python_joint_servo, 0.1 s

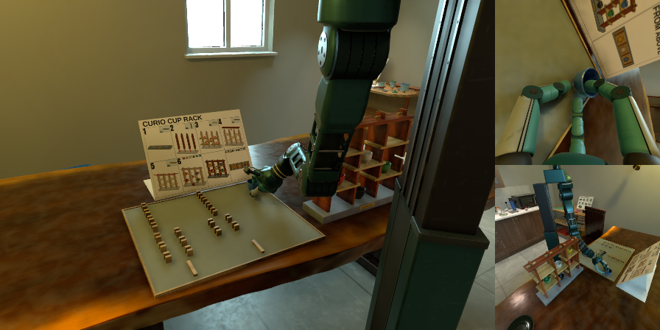R joints 75 16 73 42 -84 15, 330 -453 30, 51 -57 -64, -44 -81 38, 26, tips 0 -22 153, 18 11 152, -18 11 153. Torso joints 707. Base. Camera 125 656 605, 20 -90 -39, -98 -22 2
arm.servo_j([1.310, 0.286, 1.270, 0.739, -1.468, 0.268])
arm.gripper.move(0.026)
arm.move_thumb(0.000, -0.022, 0.153)
arm.move_index(0.018, 0.011, 0.152)
arm.move_middle(-0.018, 0.011, 0.153)
torso.move(0.707)
base.move(0.000, 0.000, 0.000)

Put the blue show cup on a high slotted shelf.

arm.servo_j([1.310, 0.285, 1.268, 0.738, -1.467, 0.268])
arm.move_thumb(0.000, -0.020, 0.153)
arm.move_index(0.018, 0.010, 0.153)
arm.move_middle(-0.017, 0.010, 0.153)
